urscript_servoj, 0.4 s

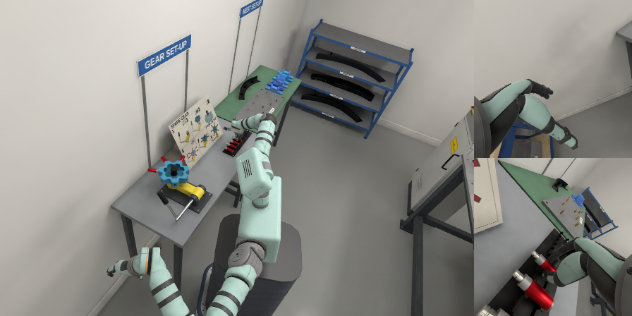R joints 76 121 -122 88 -124 54 -84, 175 -767 29, 0 0 -100, -33 -94 0, 14, tips 13 29 104, 17 55 104, 3 55 105. L joints 54 91 -22 118 108 -95 73, 477 332 246, 0 0 -100, -100 0 0, 81, tips 13 10 103, 18 -89 104, 3 -89 105. Torso joints 229. Base. Camera 198 738 1301, -2 -72 -69, -98 -12 15
servoj([1.3264, 2.1081, -2.1313, 1.5427, -2.1590, 0.9473, -1.4686]) # right
rq_move(211) # right
set_thumb([0.013, 0.029, 0.104]) # right
set_index([0.017, 0.055, 0.104]) # right
set_middle([0.003, 0.055, 0.105]) # right
servoj([0.9466, 1.5847, -0.3858, 2.0660, 1.8851, -1.6599, 1.2779]) # left
rq_move(0) # left
set_thumb([0.013, 0.010, 0.103]) # left
set_index([0.018, -0.089, 0.104]) # left
set_middle([0.003, -0.089, 0.105]) # left
set_torso([0.229])
set_base([0.000, 0.000, 0.0000])

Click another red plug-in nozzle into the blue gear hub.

servoj([1.3218, 2.1595, -2.0575, 1.5733, -2.1746, 1.0180, -1.5379]) # right
rq_move(255) # right
set_thumb([0.015, 0.051, 0.095]) # right
set_index([0.017, 0.042, 0.100]) # right
set_middle([0.004, 0.044, 0.101]) # right
servoj([0.9447, 1.5861, -0.3847, 2.0662, 1.8851, -1.6580, 1.2767]) # left
